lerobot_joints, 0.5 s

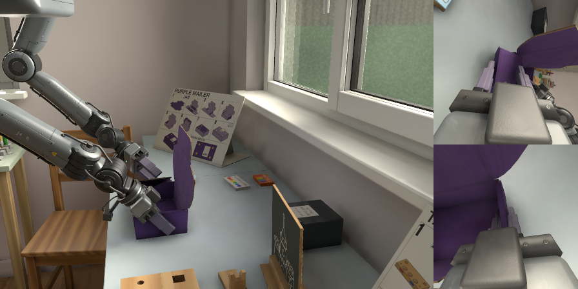R joints -25 -9 -7 82 2 -19 -17, 343 -102 25, 62 15 -77, 24 -97 1, 13. L joints -35 -4 7 87 -33 1 40, 284 137 73, 74 -43 -51, 16 -63 76, 48. Torso joints 604. Base. Camera 453 -1025 525, 2 96 -29, 100 -2 -1
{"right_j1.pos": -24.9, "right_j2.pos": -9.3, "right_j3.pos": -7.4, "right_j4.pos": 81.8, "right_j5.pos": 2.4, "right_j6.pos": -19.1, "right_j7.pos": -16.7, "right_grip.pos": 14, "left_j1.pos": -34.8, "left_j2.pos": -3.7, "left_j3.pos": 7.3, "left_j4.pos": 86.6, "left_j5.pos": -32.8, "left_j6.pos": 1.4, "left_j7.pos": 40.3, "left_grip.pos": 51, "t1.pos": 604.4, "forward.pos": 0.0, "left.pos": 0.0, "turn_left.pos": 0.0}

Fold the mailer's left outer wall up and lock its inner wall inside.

{"right_j1.pos": -23.8, "right_j2.pos": -8.7, "right_j3.pos": -7.0, "right_j4.pos": 78.3, "right_j5.pos": 0.8, "right_j6.pos": -14.7, "right_j7.pos": -15.8, "right_grip.pos": 4, "left_j1.pos": -38.3, "left_j2.pos": -8.2, "left_j3.pos": -5.5, "left_j4.pos": 93.3, "left_j5.pos": -7.4, "left_j6.pos": -6.7, "left_j7.pos": 25.8, "left_grip.pos": 43, "t1.pos": 603.4, "forward.pos": 0.2, "left.pos": 0.0, "turn_left.pos": 0.0}
